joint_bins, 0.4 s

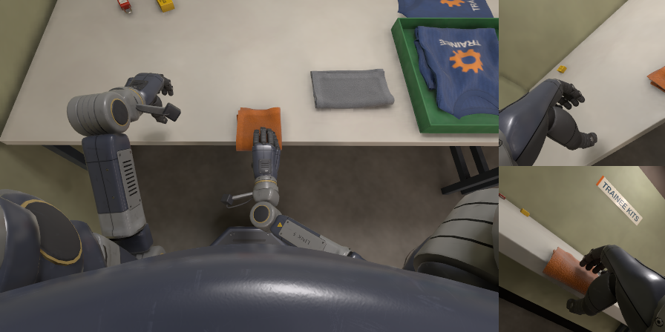R joints -42 -12 -11 77 -102 -55 116, 416 -29 8, 72 -1 -69, 69 0 72, 65, tips 15 9 125, 21 89 125, 4 89 125, -13 90 122, -27 88 110. L joints 35 1 -28 121 10 -76 -10, 455 212 161, 18 -2 -98, -98 8 -18, 60, tips 15 -9 125, 21 -84 126, 4 -85 126, -12 -85 121, -28 -87 109. Torso joints 649. Base. Head 0 69. Camera 88 0 684, 36 0 -93, 0 -100 0

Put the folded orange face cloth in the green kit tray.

122 143 135 88 84 104 175 152 128 133 128 128 125 128 128 126 128 128 125 128 128 126 129 128 128 128 128 128 128 128 160 128 128 128 128 128 128 128 128 128 128 128 128 128 128 128 128 128 128 128 128 128
